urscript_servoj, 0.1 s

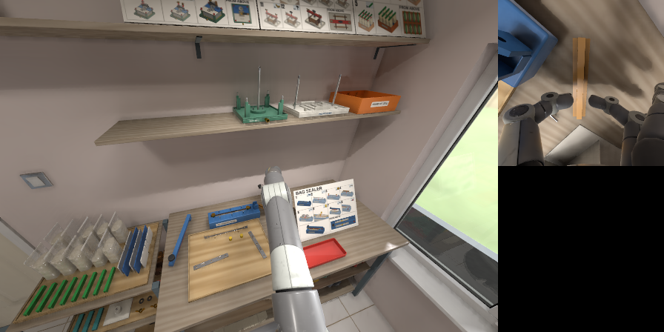R joints 13 71 -16 48 -3 71 7, 770 -251 45, 4 -2 -100, 60 -80 4, 24, tips 0 -25 160, 30 124 157, 0 23 162, -30 124 157. Torso joints 794. Base. Camera 26 131 886, 81 -25 -53, -29 -96 0
servoj([0.2230, 1.2388, -0.2758, 0.8435, -0.0520, 1.2316, 0.1303])
rq_move(214)
set_thumb([0.000, -0.025, 0.160])
set_index([0.030, 0.124, 0.157])
set_middle([0.000, 0.023, 0.162])
set_ring([-0.030, 0.124, 0.157])
set_torso([0.794])
set_base([0.000, 0.000, 0.0000])

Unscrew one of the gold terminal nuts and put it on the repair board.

rq_move(78)
set_thumb([0.000, -0.077, 0.180])
set_middle([0.000, 0.070, 0.181])
set_base([0.000, 0.000, 0.0004])
